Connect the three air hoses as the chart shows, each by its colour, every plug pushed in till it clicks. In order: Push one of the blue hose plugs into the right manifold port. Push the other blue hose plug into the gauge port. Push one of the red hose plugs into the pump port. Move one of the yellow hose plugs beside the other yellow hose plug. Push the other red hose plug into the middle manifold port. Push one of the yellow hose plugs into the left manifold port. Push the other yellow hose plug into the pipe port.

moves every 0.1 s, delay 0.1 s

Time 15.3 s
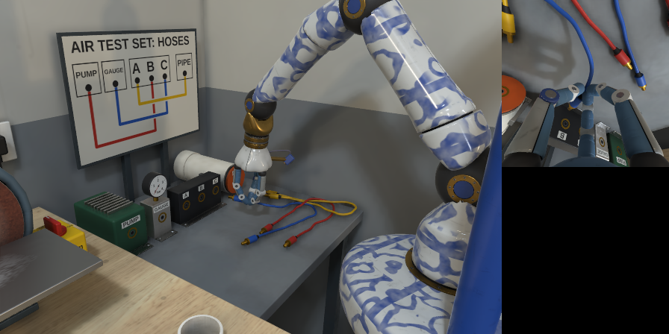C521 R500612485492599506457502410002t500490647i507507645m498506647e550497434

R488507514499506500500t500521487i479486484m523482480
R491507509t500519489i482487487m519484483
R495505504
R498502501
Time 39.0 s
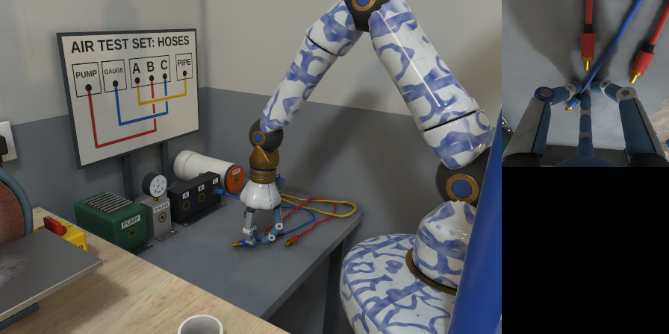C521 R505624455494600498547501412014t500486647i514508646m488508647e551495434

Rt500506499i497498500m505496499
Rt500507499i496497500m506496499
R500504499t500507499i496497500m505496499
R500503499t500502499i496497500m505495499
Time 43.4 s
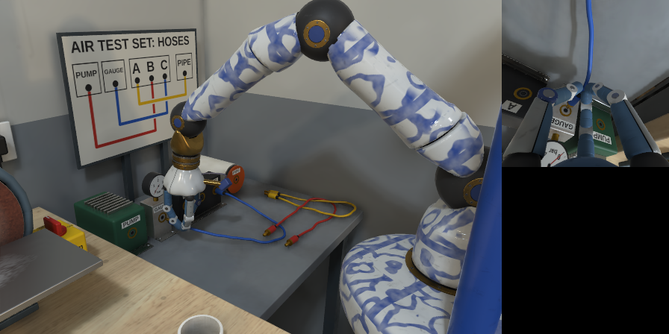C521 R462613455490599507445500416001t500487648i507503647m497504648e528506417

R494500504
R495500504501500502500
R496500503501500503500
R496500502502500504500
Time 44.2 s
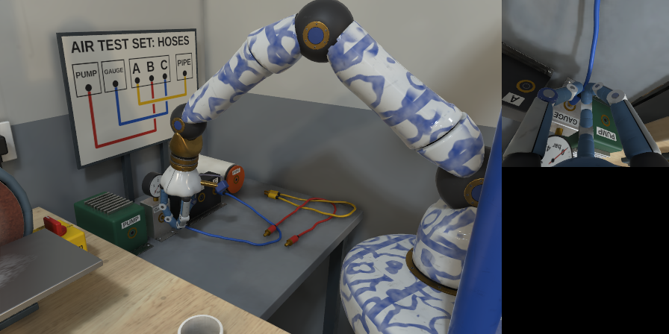C521 R459614457483598512445501416001t500487648i507503647m497504648e528507417

Rt500536473i461478457m539475454
Rt500537472i460478455m540475452
hold
hold
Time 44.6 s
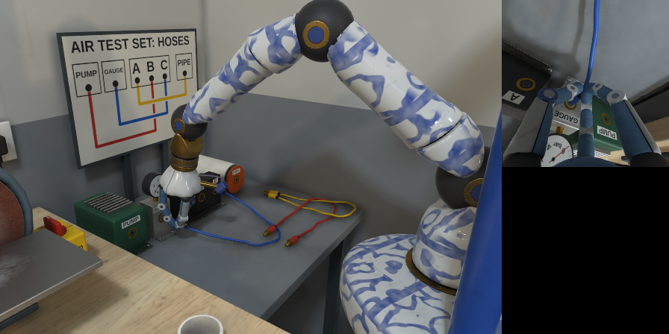C521 R458614457482598513446501416000t500488647i507503647m498504648e528506417

hold
R498499501
R497500502
R495500503
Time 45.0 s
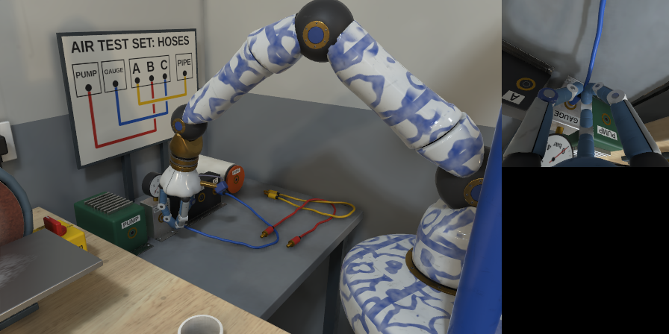C521 R458614457482598513446501416000t500488647i507503647m498504648e528507417

R493500505
R491499507
R490499508
R490500508
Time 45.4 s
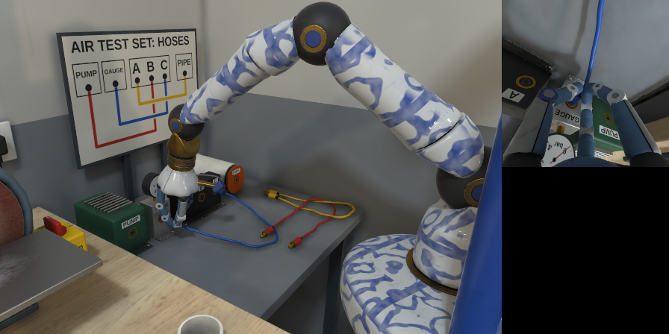C521 R456614458483598512446501416000t500488647i507503647m498504647e527508418

R489499508
hold
R492500506
R496500503
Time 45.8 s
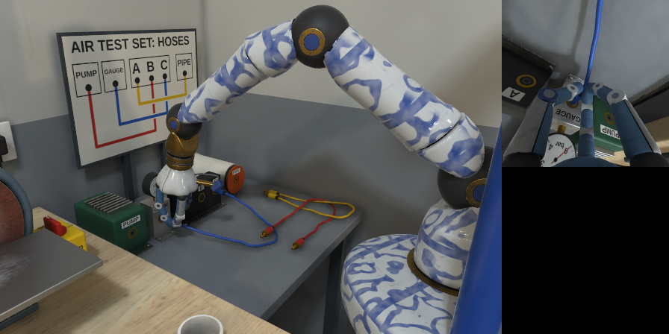C521 R456614459484598512445501416000t500488647i507503647m498504647e526509418

R500500500
R501500499
R502500499
hold
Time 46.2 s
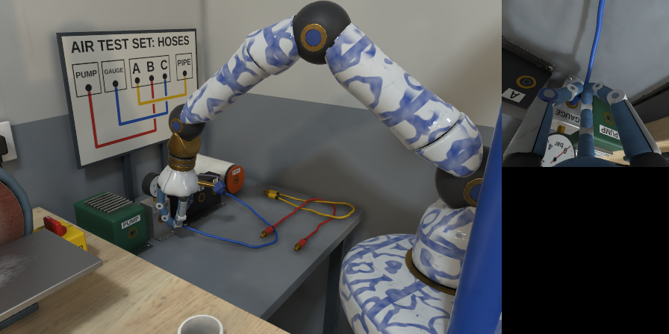C521 R457614458482598513445501416000t500488647i507503647m498504647e528507417

hold
Rt500532477i463480463m535477461
Rt500527483i469483473m530480471
Rt500522488i475487481m524483480
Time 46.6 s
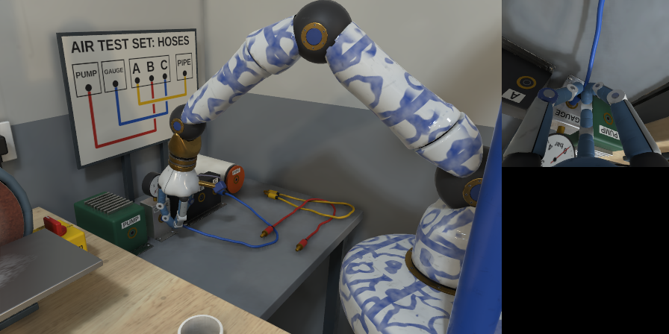C521 R457614458482597513446501416000t500487647i507503647m498504647e528507417

Rt500520489i477488483m522485482
hold
Rt500514492i485492489m513490488
R501500499t500501497i500501496m497499496
Rt500492499i511507499m485506499
Rt500491499i513508500m484506500
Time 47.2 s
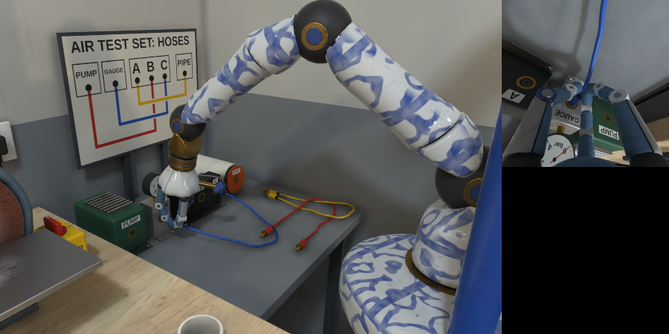C521 R457614458482598513446501416007t500484646i509505645m493506645e528507417

Rt500492500i512507502m485507501
R500499500t500497500i505503501m493503501
Rm498501500
hold
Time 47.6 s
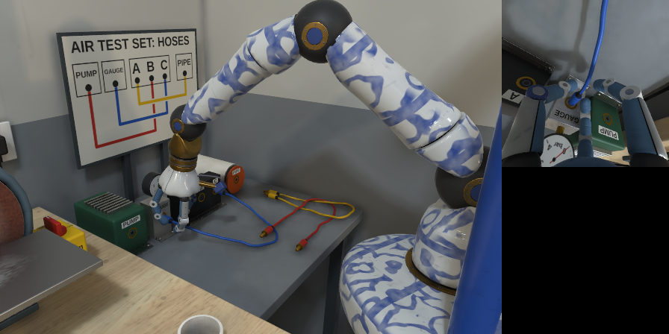C521 R457614458482597513446501416029t500477646i519511647m480511647e528507417

R500499500
R501498499
R502496498
R503493498
R506488496
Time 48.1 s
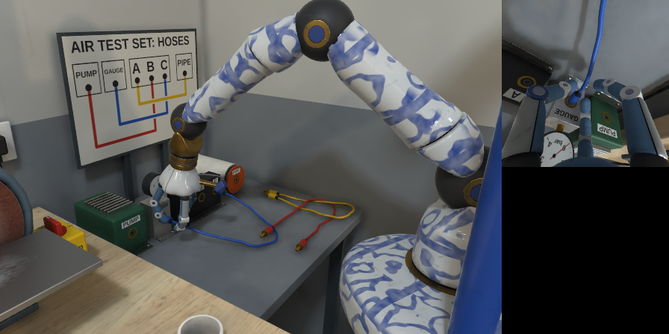C521 R458612457482597513445501416029t500477646i519511647m480511646e529505417

R510482494500499500500
R518476493502495502500
R527474493505490505500
R541481495511479508500
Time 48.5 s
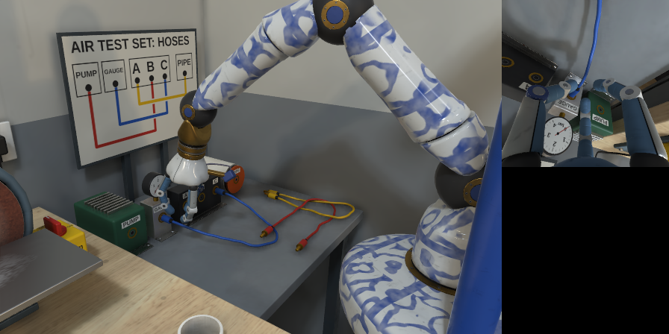C521 R463604455479597514450502414029t500478646i519511647m480511646e534499415

R553490498517469510500
R561495501519463505500
R564498502520461497500
R563501502520461490500
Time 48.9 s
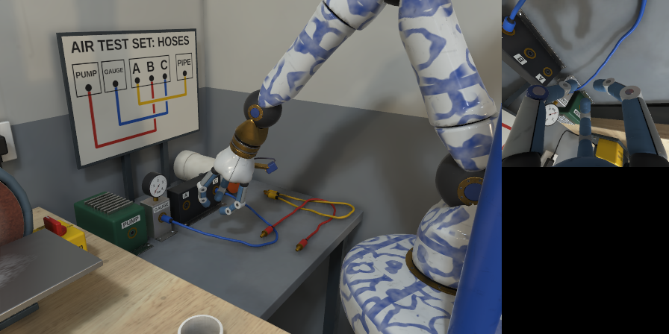C521 R486600454461589522493521402029t500478646i519511647m480511646e556485413

R562502502518461485500
R559503503511462481500e531493499
R555505504504465479500e524496504
R543508503497470480500e517501517
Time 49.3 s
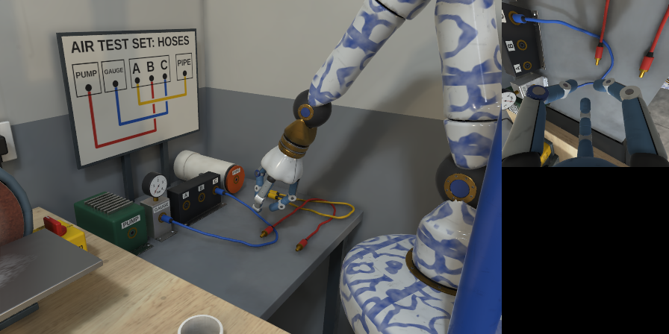C521 R512601455468593521551535422029t500478646i519511647m480511646e573480412

R532509502492477482500e515506532
R525508503490481483500e517510543
R522510503490484486500e517515548
R518513503490487489500e514518548
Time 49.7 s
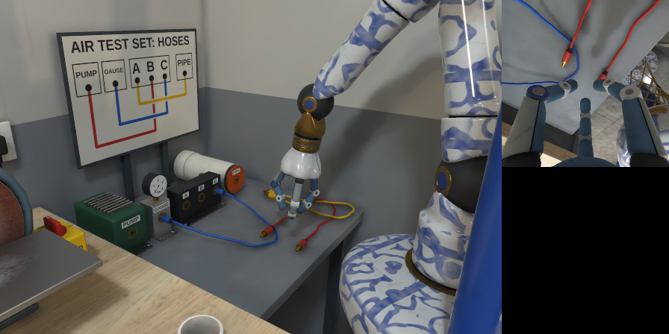C521 R527605455491600501583508445029t500478646i519511647m480511646e582483428

R511515502494492493500e508516537
R504513501e502512523
R500508499e499506510
R500503499499500500500e499502502
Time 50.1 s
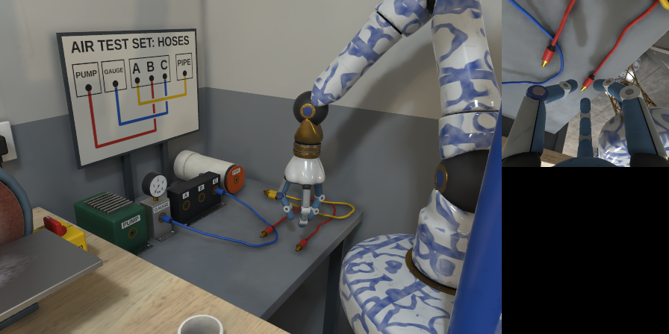C521 R530610456497600495587500450029t500478646i519511647m480511646e585488439

Re499500500
R500499500500500500500
hold
R500500500
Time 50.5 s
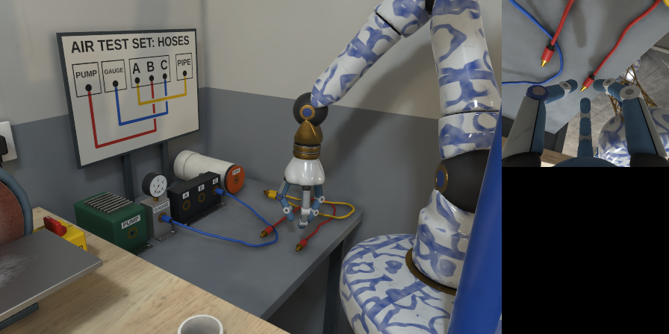C521 R530611455497600495587500451029t500478646i519511647m480511646e584488439

hold
hold
R505505501500501500500e504503506
R510512502500503500500e508507511
R514518503500503500500e508509514
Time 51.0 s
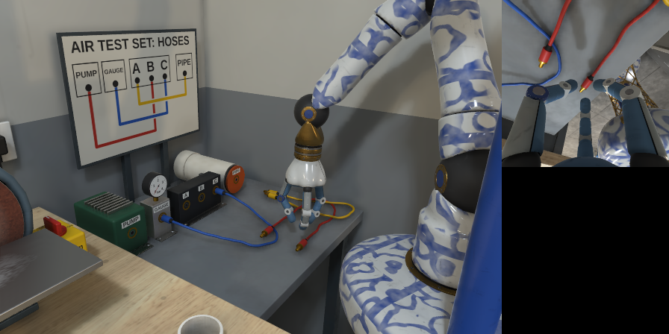C521 R532613456497600495586500449029t500478646i519511647m480511646e586490442

R514521502500503500500e506510515
R510521502e500509514
R506520501500502500500t500502500i498498500m502499500e494508512
R502515500t500505500i496497500m504498500e493506509
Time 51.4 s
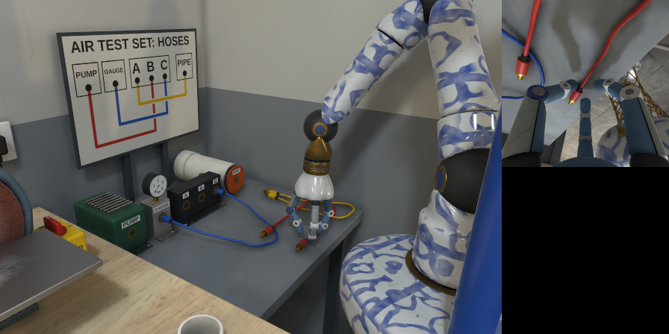C521 R537622456497600494584500446028t500478646i519511647m481511646e586494448

R500510500501500500500i496497500m504498500
R500505500t500505500i495498500m504498500
Rt500504500i497498501m504498500
Rt500504500i497498501m504498500
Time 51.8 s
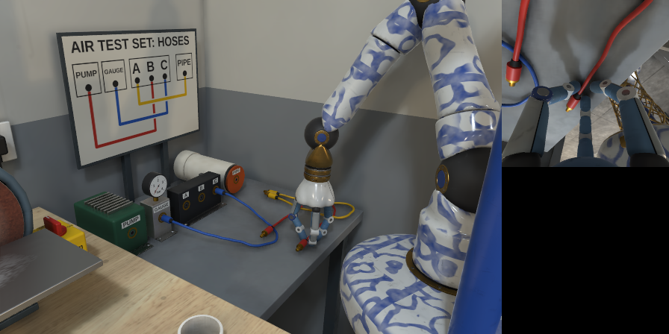C521 R537624457497600496584500446017t500484646i513508646m485509647e584495449

Rt500505500i497498501m504497500
Ri497498501m504497500
Rt500505500i497498501m504497500
R501503499t500505500i497498501m505497500
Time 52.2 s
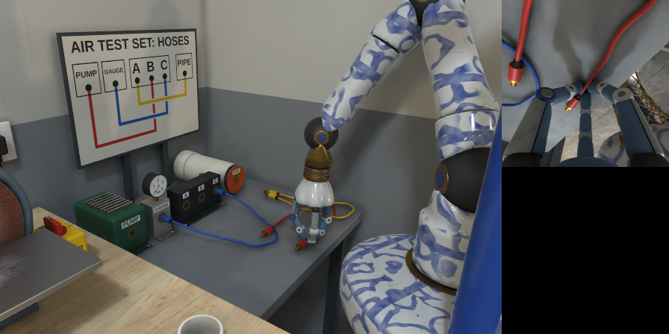C521 R537624457496600496584501446010t500486647i510506646m489507647e584495448

Rt500506499i496497500m505496499
Rt500507499i495497500m506496499
Rt500503499i495496500m506495499
Ri498499499m506495498
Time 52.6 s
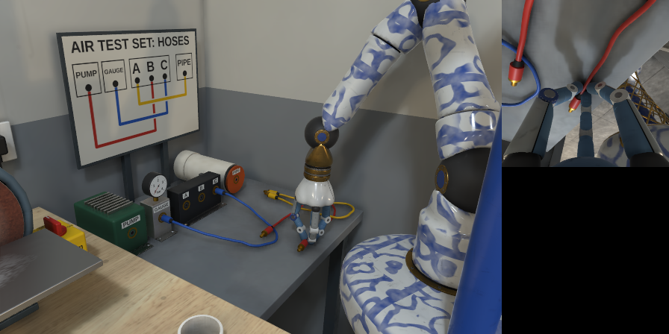C521 R537624457496600496584501446006t500487649i509505648m493506648e585494448

Rm507494498
R499505499t500512495i488494494m511492493
Rt500525486i473484480m526483478
Rt500536475i462477462m537476459
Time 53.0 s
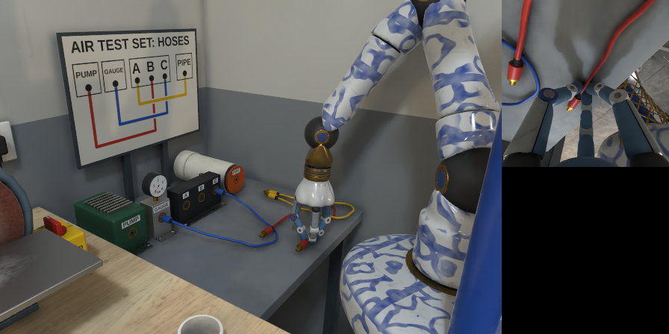C521 R537624457496600496584501446002t500488648i506505647m496505647e585495448

R501502499t500537471i461476456m538475454
R501494498t500537472
R499485497499501500500m537476456
R492477492500505502500t500534475i463478461m535477460
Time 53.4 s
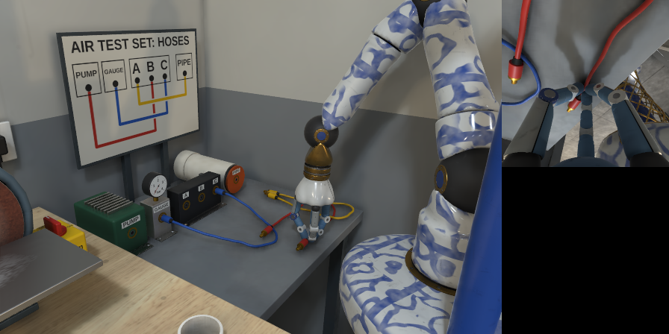C521 R537622456496600495584501446000t500489647i506505647m497504646e585494448

R484476485501510504500t500529481i468480470m530480470
R474479476501515506500t500524486i474484478m525483478
R466484469501520508500t500523486i474484479m524483479
R461488463501523511500t500522487i476485481m522484481
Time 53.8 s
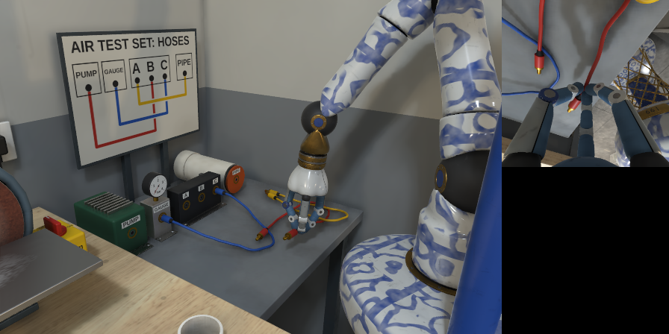C521 R526612447487599499570509429001t500488647i506505647m497505647e583486435

R457490460500525512500t500525485i472483477m526482477
R453492461498527512500t500529482i469481472m529480472
R450494465496529511500t500531479i466479467m532478467
R446495471493531508500t500534476i463478462m535477461
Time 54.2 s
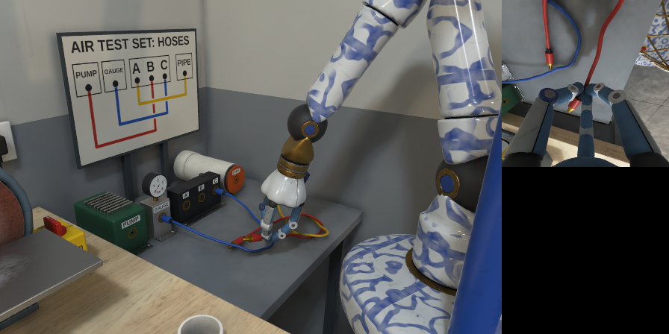C521 R505608431472596507534517408001t500488647i506505647m497505647e570482420

R443496478492532504500t500537472i461476456m537476455
R441499489491533499500
R442501497490532496500
R445502504491531494500t500536472
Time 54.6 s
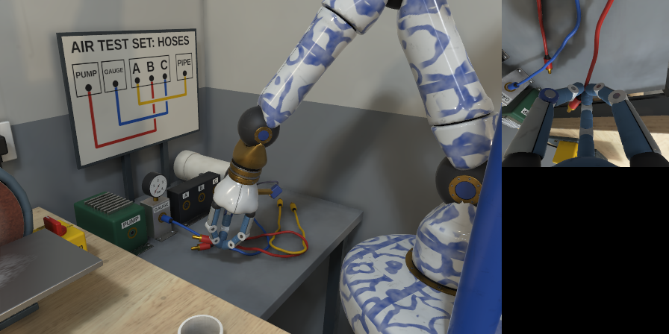C521 R483608426475596508493507400000t500489647i506505647m497505647e557486418

R449503507492529493500
R454504508494525493500t500534475i463477461m535477460
R460504508495521494500t500529480i467480469m531479469
R468505507497516496500t500526483i471482474m527481474
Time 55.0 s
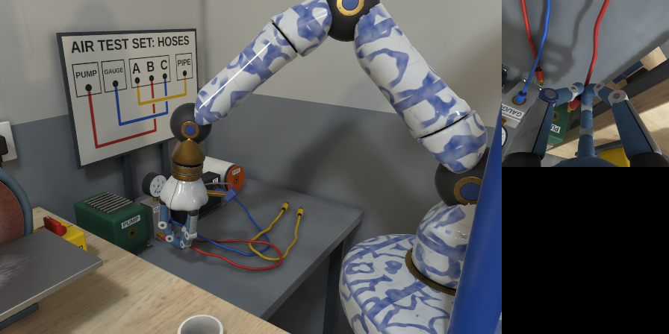C521 R461610430490599505451499413001t500489647i506505647m497505647e535502423

R475507508499511497500t500525484i472483476m526482476
R484507507500506499500t500522488i476485482m522484482
R491506505t500520489i478486484m520486484
R496503503500500501500
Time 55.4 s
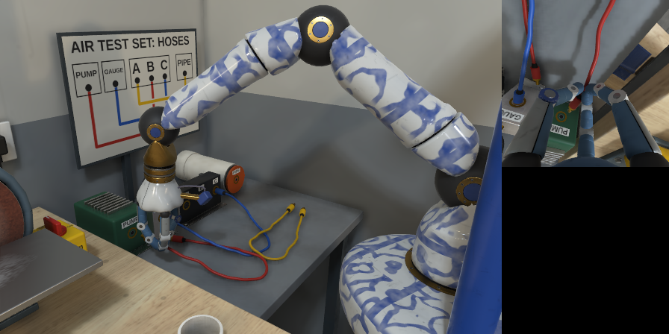C521 R453613432493600505442500419001t500488647i507505647m497505647e528509424

Rm520485483
hold
hold
hold
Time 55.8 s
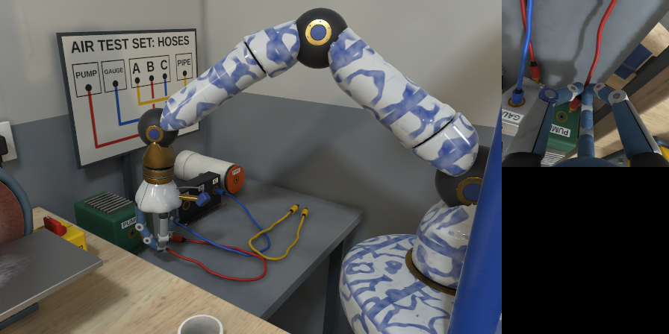C521 R453613433493600505442500418001t500488647i507505647m497505647e528510424

hold
hold
hold
hold
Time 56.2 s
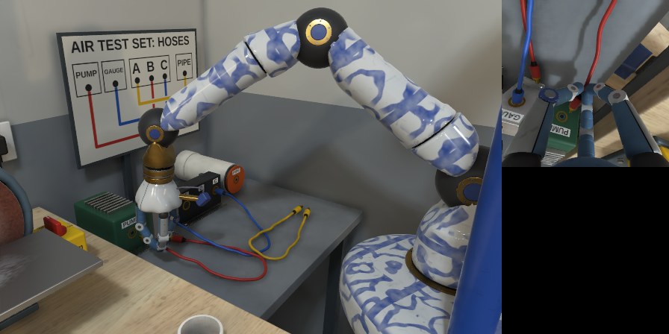C521 R453613433493600505442500418001t500488647i507505647m497505647e528510424

hold
hold
hold
hold
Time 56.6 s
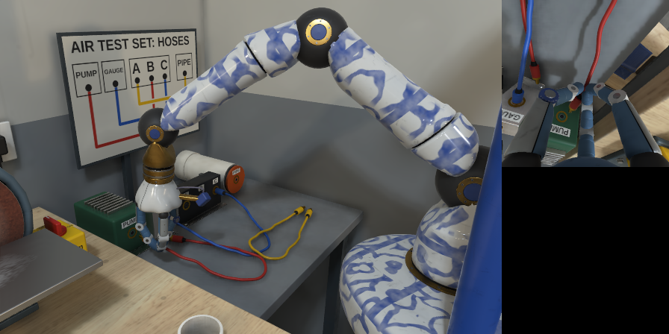C521 R453613433493600505442500418001t500488647i507505647m497505647e528510424

R496501504499502499500
R492501507498503498500
R489502509498503498500
R490502508499503498500
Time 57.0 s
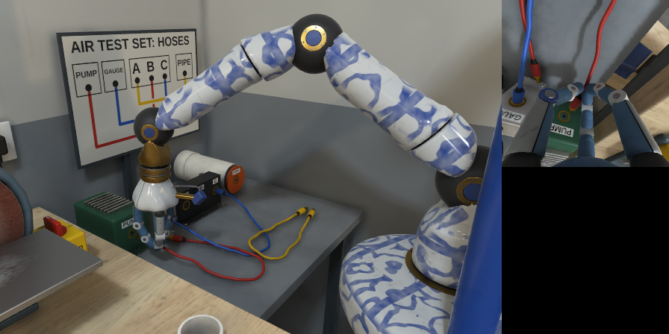C521 R450614435495600503440499420001t500488647i507505647m497505647e526514426

R492501506499502498500
R493500506
R494500505500501500500
R494499504
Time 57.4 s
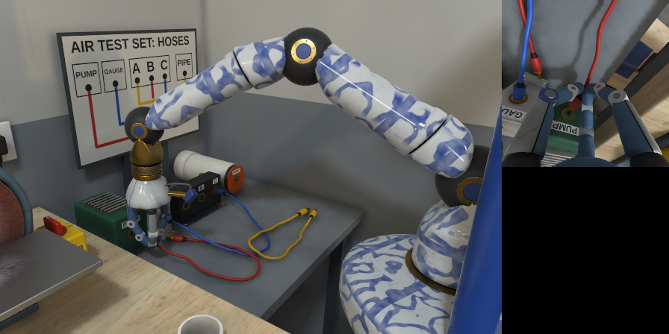C521 R448614437497600502438500421001t500488647i507505647m497505647e523517427

R495500503501500502500
R496500503503500505500
R497500503506500508500
R497500502507500510500t500523486i474484478m524483478
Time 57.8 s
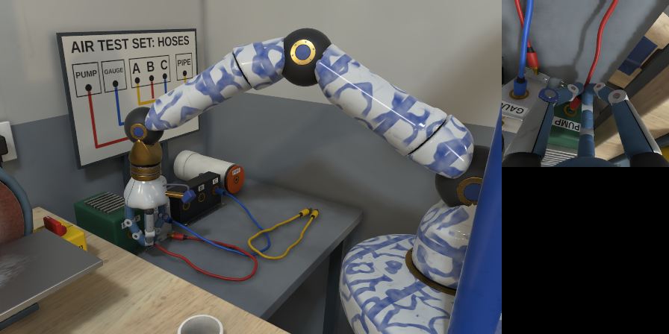C521 R446614438491599506438499422002t500488647i507505647m497505647e524516426

R497500503506500509500t500527483i470482474m527480474
R498500502504500507500t500530480i467480469m531479469
R498499501503500504500t500532477i464478463m533477463
R497499502t500535474i461477458m536476458
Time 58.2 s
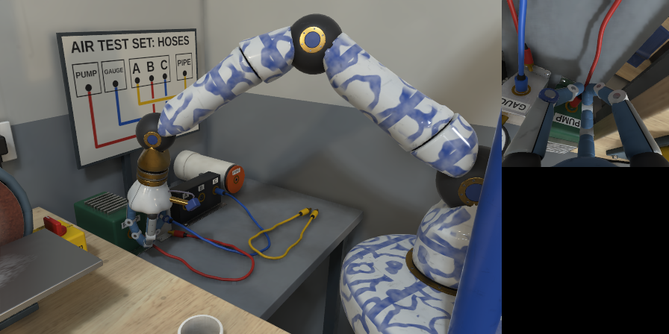C521 R445615439482598512438498422001t500489647i507505647m497505647e526512423

Rt500536472i460476455m537475455
Rm537475456
hold
Ri460476456
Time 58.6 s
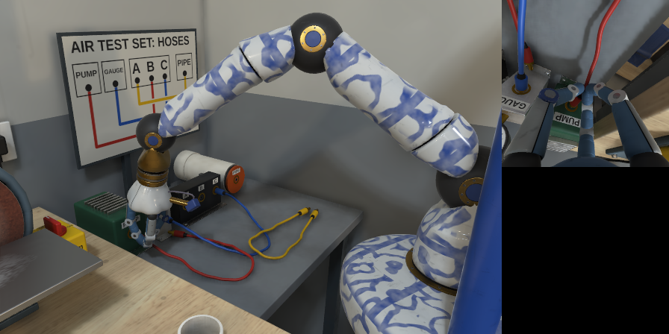C521 R445614439482598513438499421000t500489647i507505647m498505646e526512423

hold
hold
R498500503
R498501503
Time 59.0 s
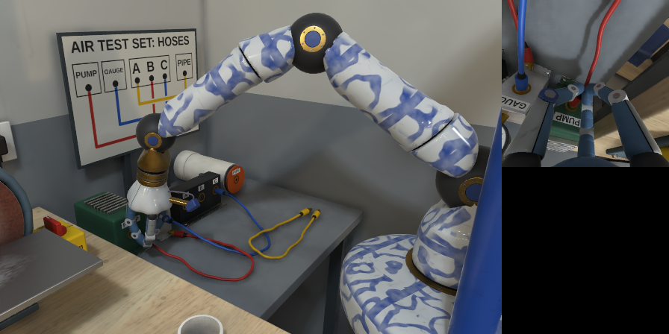C521 R445615439482597513438499422000t500489647i507505647m498505646e526512423

R496501504
R493501506
R491500508
R489500509
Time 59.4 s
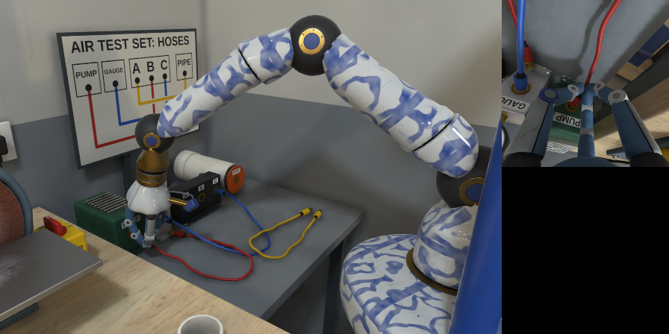C521 R444615440482598513438499421000t500489647i507505647m498505646e525513423

R488500510
R488500510
R488500510
hold
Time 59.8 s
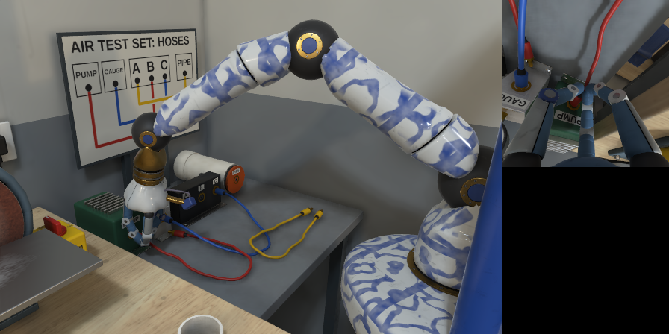C521 R443615440483598512438499421000t500489647i507504647m498505646e524515424

R493501506
R498501503
R500501501
R501501500
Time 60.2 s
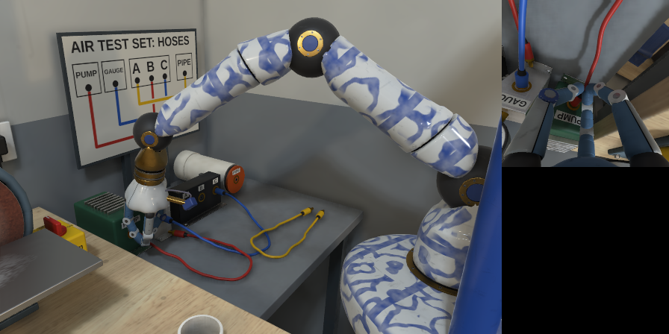C521 R444615440482598513438499422000t500489647i507505647m498505646e525513424

hold
R499500501
hold
hold
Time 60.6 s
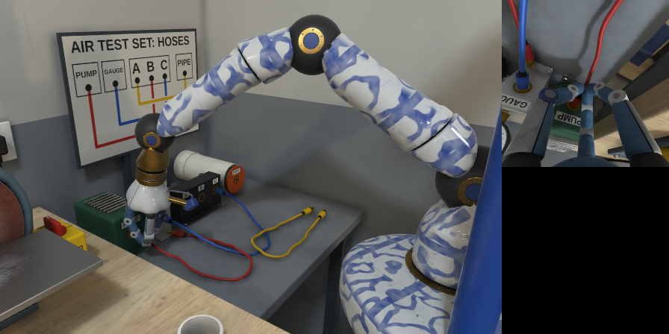C521 R444615440482597513438499422000t500489647i507505647m498505646e525513423

hold
hold
hold
hold
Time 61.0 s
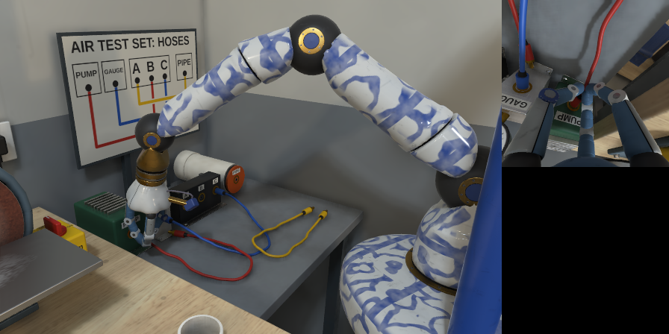C521 R444615440482597513438499422000t500489647i507505647m498505646e525513423

hold
hold
hold
hold
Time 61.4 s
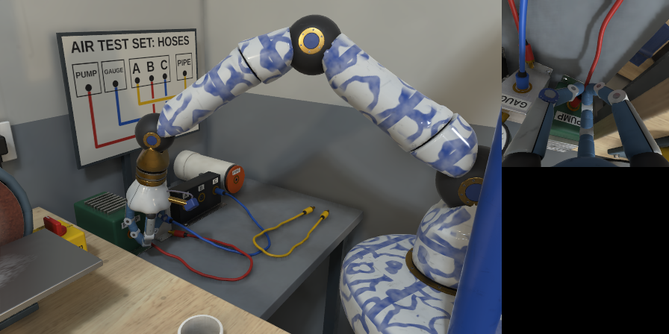C521 R444615440482597513438499422000t500489647i507505647m498505646e525513423

hold
hold
hold
hold
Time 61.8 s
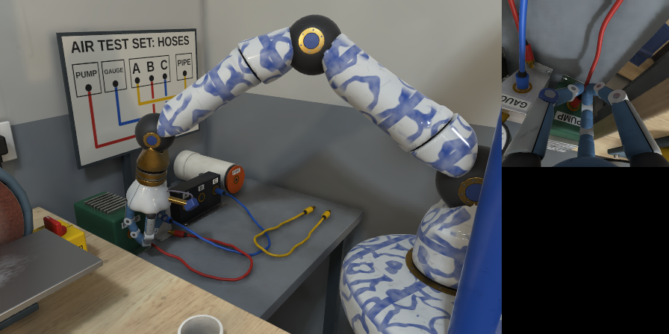C521 R444615440482597513438499422000t500489647i507505647m498505646e525513423

hold
hold
hold
hold
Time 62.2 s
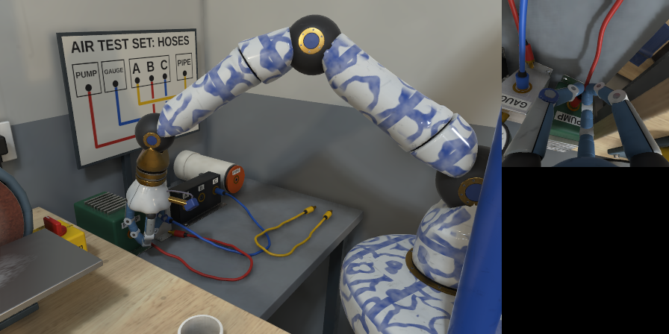C521 R444615440482597513438499422000t500489647i507505647m498505646e525513423

hold
hold
hold
hold
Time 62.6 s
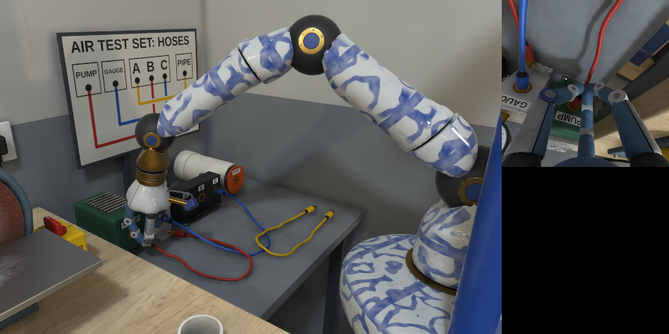C521 R444615440482597513438499422000t500489647i507505647m498505646e525513423

hold
hold
hold
hold
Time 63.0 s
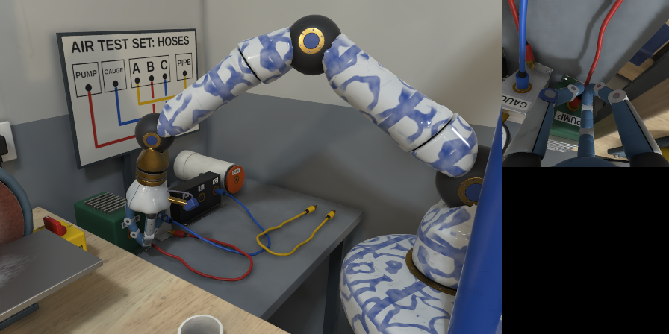C521 R444615440482597513438499422000t500489647i507505647m498505646e525513423

hold
hold
hold
hold
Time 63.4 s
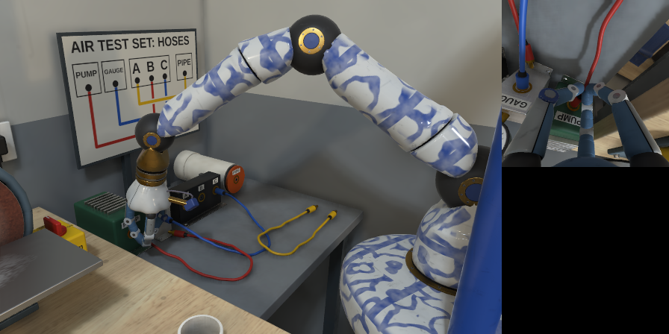C521 R444615440482597513438499422000t500489647i507505647m498505646e525513423

hold
hold
hold
hold
